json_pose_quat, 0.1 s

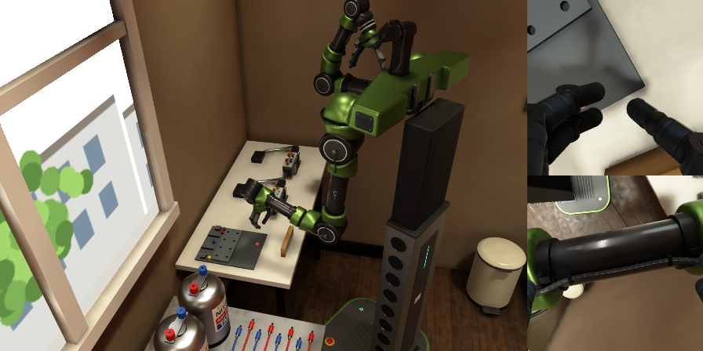R 275 -197 1551, 0 0 -100, 100 0 0, 126, tips 0 -75 146, 12 74 147, -12 74 147. L 458 261 944, 15 6 -99, -11 -99 -7, 18, tips 0 18 145, 12 -17 147, -12 -17 146. Base. Camera -663 1274 2261, 60 -56 -58, -71 -70 -5
{"right": {"position": [0.275, -0.197, 1.551], "rotation": [0.001, -0.707, -0.707, 0.001], "gripper": 0.126, "thumb": [0.000, -0.075, 0.146], "index": [0.012, 0.074, 0.147], "middle": [-0.012, 0.074, 0.147]}, "left": {"position": [0.458, 0.261, 0.944], "rotation": [0.033, -0.995, 0.059, -0.074], "gripper": 0.018, "thumb": [0.000, 0.018, 0.145], "index": [0.012, -0.017, 0.147], "middle": [-0.012, -0.017, 0.146]}, "base": [0.000, 0.000, 0.000]}

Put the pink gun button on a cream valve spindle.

{"right": {"position": [0.275, -0.196, 1.551]}, "left": {"position": [0.436, 0.300, 0.912], "rotation": [0.023, -0.999, -0.023, -0.023]}}
